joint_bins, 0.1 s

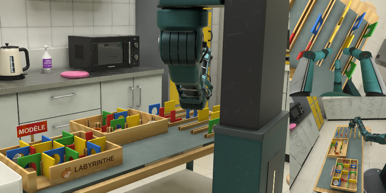R joints 71 50 75 21 -83 121, 295 -600 139, -10 -40 -91, -97 26 -1, 34, tips 0 -25 153, 22 13 152, -21 12 152. Torso joints 586. Base. Camera -377 865 486, 54 -82 -20, -83 -55 0

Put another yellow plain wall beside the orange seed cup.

134 130 119 131 134 119 59 128 128 128 128 128 128 128 128 128 128 128 128 128
